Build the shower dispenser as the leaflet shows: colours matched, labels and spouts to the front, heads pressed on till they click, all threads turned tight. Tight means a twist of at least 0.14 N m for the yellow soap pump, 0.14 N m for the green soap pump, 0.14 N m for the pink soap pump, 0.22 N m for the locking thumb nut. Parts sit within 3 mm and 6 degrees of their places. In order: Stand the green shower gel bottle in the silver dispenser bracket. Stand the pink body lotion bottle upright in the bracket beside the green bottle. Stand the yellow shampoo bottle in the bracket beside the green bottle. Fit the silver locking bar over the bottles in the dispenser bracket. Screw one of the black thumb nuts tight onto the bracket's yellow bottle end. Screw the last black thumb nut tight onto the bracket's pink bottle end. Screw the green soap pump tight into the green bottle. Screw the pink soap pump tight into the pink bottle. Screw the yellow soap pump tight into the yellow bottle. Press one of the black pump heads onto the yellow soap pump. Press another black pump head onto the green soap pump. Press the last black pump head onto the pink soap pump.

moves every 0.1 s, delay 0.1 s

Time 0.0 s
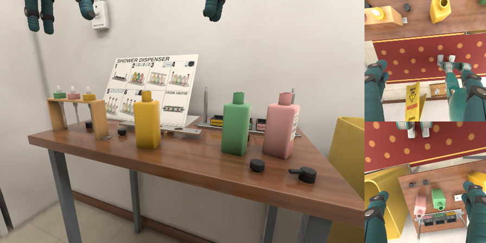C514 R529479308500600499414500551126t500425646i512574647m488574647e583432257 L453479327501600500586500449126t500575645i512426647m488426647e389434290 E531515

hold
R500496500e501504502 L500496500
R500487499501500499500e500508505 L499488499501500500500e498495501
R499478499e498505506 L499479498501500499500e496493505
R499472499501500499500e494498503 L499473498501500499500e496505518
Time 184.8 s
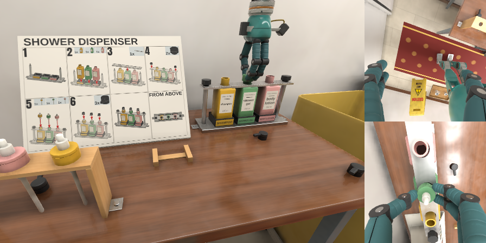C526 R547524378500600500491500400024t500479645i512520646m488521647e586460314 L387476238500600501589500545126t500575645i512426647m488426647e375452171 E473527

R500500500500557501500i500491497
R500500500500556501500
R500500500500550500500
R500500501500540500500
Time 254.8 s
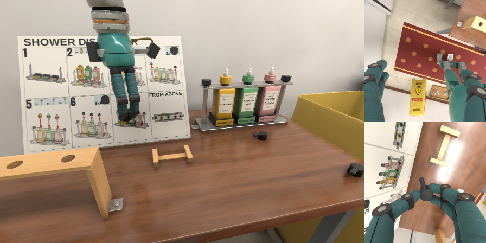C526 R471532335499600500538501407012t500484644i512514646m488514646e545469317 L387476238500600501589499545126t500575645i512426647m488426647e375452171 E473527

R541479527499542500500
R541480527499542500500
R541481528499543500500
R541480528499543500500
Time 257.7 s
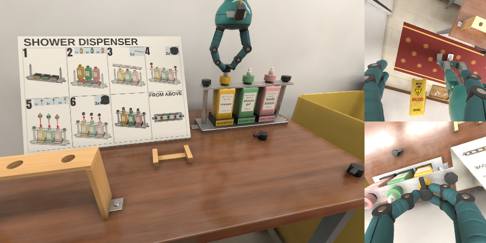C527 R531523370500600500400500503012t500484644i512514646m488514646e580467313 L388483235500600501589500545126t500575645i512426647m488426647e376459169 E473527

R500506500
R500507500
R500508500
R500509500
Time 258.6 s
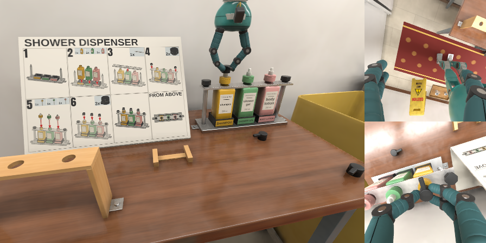C527 R531524370500600501400500504012t500484644i512513646m488513645e580468313 L388483235500600501589499545126t500575645i512426647m488426647e376459169 E473527

R500502500
R501499500
R500498500
R500497500
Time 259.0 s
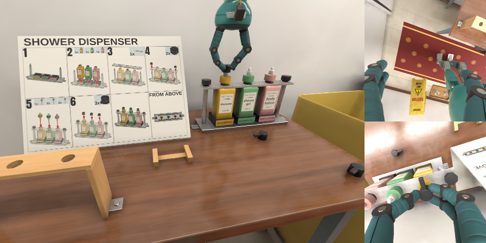C526 R529516374500600500400500503012t500484644i512513646m488513646e577460316 L386476238500600501589500545126t500575645i512426647m488426647e375452171 E473527

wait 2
Rt500520490i500484493m500484493
R500499500t500507497i500494498m500494498
R500500500t500499500i500501500m500501500
Rt500498500i500502500m500502500
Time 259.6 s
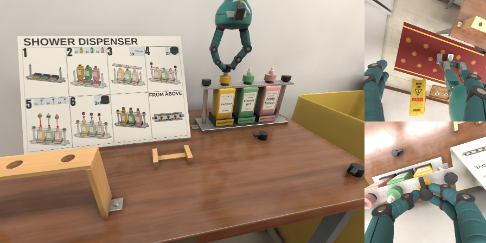C526 R529516373500600500400500503014t500483644i512514646m488514646e578460316 L387476238500600501589500545126t500575645i512426647m488426647e375451171 E473527

Rt500497500i500503500m500503500
Rt500497500i500504500m500504500
Rt500493500i500509500m500508500
Rt500495500i500507500
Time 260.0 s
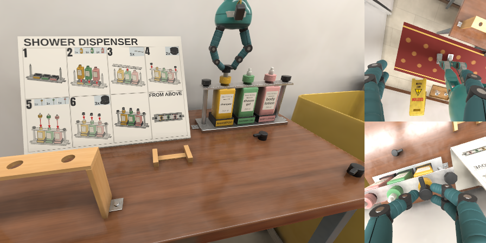C527 R531523370500600500400500503021t500479645i512518646m488518646e580467313 L388483235500600501589500545126t500575645i512426647m488426647e376459169 E473527

hold
R500501499t500499500
Rt500499501
R500501500
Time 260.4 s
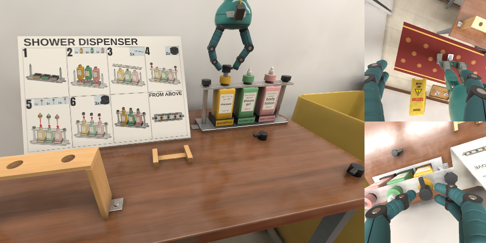C527 R531523370500600500400500503032t500475645i512524646m488524646e580467313 L388483235500600501589499545126t500575645i512426647m488426647e376459169 E473527

hold
hold
R500492500t500498500i500503500m500502500
R500484498500499500500
R498481494500496500500i500502500
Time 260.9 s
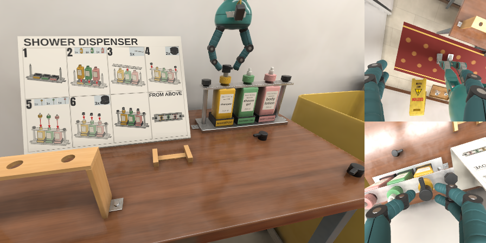C526 R529514373500600500400500503034t500473646i512525646m488525646e578459316 L387476238500600501589500545126t500575645i512426647m488426647e375452171 E473527

R495482488500491500500
R490485476500482500500
R487490465500472500500
R486499457500466499500
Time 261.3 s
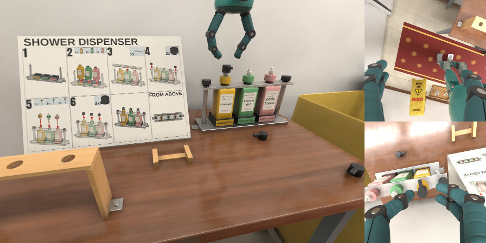C527 R528514362500600501401500483037t500472646i512526646m488526646e584463311 L388483235500600501589499545126t500575645i512426647m488426647e376459169 E473527

R488507453500463499500
R494517454499464500500
R500525460499467500500
R509531470499471500500
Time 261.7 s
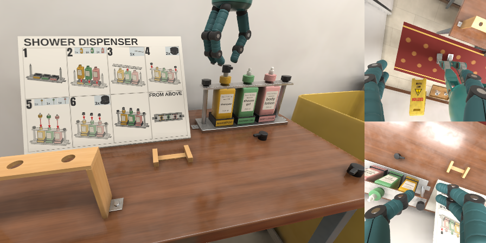C527 R524518343500600501424501435037t500472646i512526646m488526646e592465308 L388483235500600501589499545126t500575645i512426647m488426647e376459169 E473527

R517534480499474500500
R526536492499474500500
R533538502500471499500
R538537511500468499500
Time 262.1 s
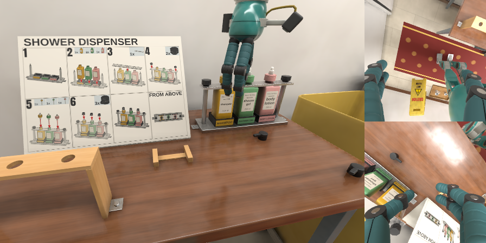C526 R531526339500600500457500410037t500472646i512526646m488526646e600462307 L387476238500600501589499545126t500575645i512426647m488426647e375452171 E473527

R539533518500467500500
R538530522500467500500
R534527523500469500500
R528523520500474499500
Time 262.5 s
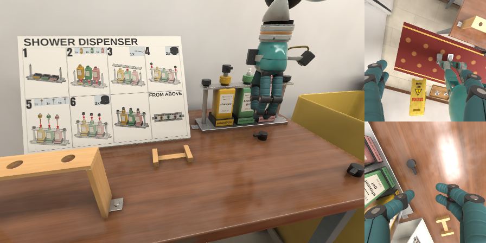C527 R549548343500600500504500400037t500472646i512526646m488526646e609472300 L388483235500600501589499545126t500575645i512426647m488426647e376459169 E473527

R521518516501480499500
R512513510501489500500
R506509505
R502505502
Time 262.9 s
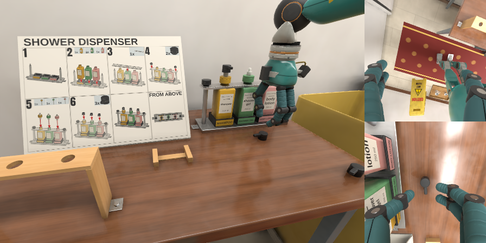C526 R555548353500600500528500404037t500472646i512526646m488526646e607468303 L387476238500600501589500545126t500575645i512426647m488426647e375452171 E473527

hold
hold
hold
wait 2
R500498500
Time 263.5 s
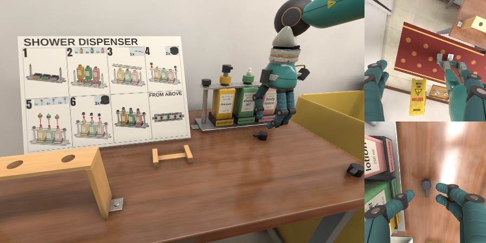C527 R558556350500600500528500404037t500472646i512526646m488526646e609475299 L388483235500600501589500545126t500575645i512426647m488426647e376459169 E473527

hold
hold
hold
R500511501
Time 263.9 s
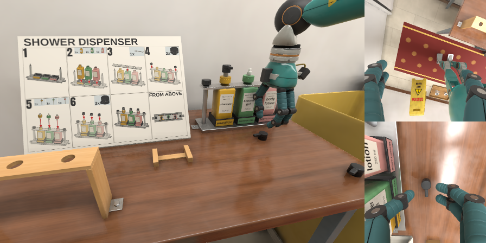C527 R558555350500600500528500404037t500472646i512526646m488526646e609475299 L388483235500600501589500545126t500575645i512426647m488426647e376459169 E473527

R500522501499500500500
R500523500
R500518500
R500513500
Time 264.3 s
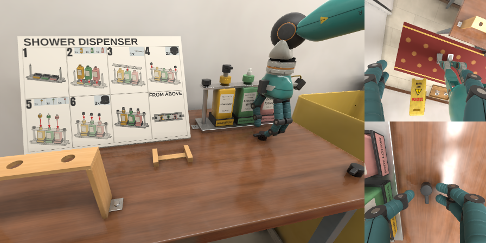C526 R555557353500600499528499404037t500472646i512526646m488526646e605472304 L387476238500600501589500545126t500575645i512426647m488426647e375452171 E473527

R500509500e498501502
R500505500
hold
hold
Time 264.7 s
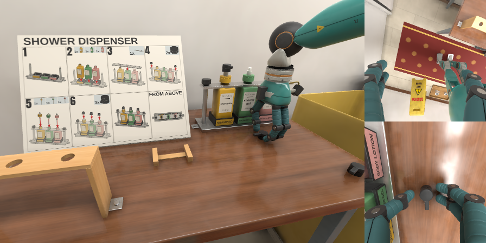C526 R555559353500600500528500404037t500472646i512526646m488526646e605472305 L386476238500600501589500545126t500575645i512426647m488426647e375451171 E473527

hold
Rt500504500i500496500m500496500
Rt500505500
Rt500505500i500496500m500496500
Rt500505500i500496500m500496500
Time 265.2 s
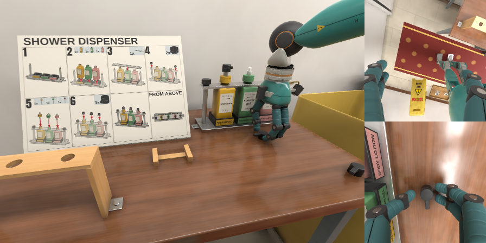C526 R555559353500600500528500404030t500476646i512523646m488523646e605472305 L387476238500600501589500545126t500575645i512426647m488426647e375451171 E473527

Rt500505500i500496500m500496500
Rt500505500i500496500m500496500
Rt500505500i500496500m500496500
Rt500505500i500496500m500496500
